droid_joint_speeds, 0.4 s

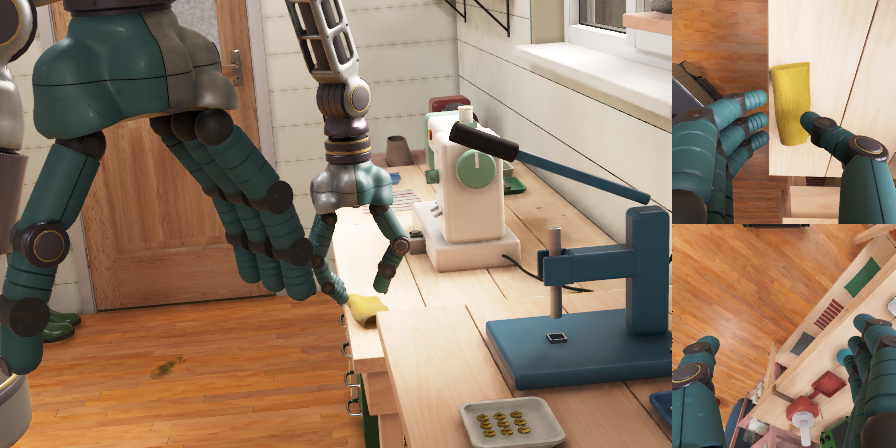R joints -23 49 -2 80 -20 60 -57, 739 60 1153, 0 0 -100, 0 100 0, 202, tips 0 -119 232, 37 116 235, 0 116 235, -37 116 235. L joints 80 38 -7 105 11 17 141, 87 800 825, 1 0 -100, 55 83 1, 50, tips 0 41 232, 37 -38 235, 0 -38 235, -37 -37 235. Torso joints 228. Camera 1432 -289 1411, -76 59 -26, 63 77 -8

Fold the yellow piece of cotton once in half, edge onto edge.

[0.00, 0.00, 0.00, 0.00, 0.00, 0.00, 0.00, 0.00, 0.000, 0.000, 0.000, 0.000, 0.000, 0.000, 0.000, 0.000, 0.000, 0.000, 0.000, 0.000, -0.07, -0.04, -0.06, -0.07, -0.04, 0.14, -0.02, 0.75, 0.000, 0.000, 0.000, 0.000, 0.000, 0.000, 0.000, 0.000, 0.000, 0.000, 0.000, 0.000, 0.000]
